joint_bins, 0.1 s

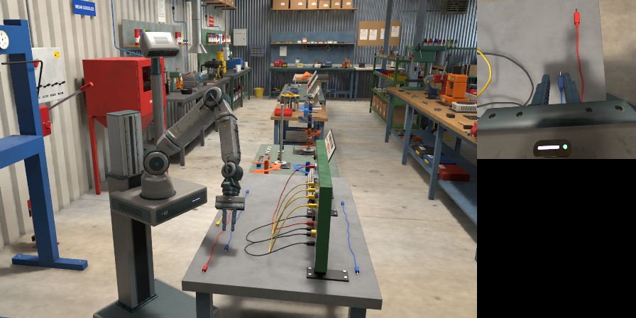R joints -50 43 -53 126 2 11 68, 521 -64 88, 29 -49 -82, -86 -50 0, 22. Torso joints 511. Base. Camera 1415 -1191 773, -58 77 -28, 80 60 0

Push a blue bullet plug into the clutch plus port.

131 131 131 128 130 126 129 51 128 128 128 128
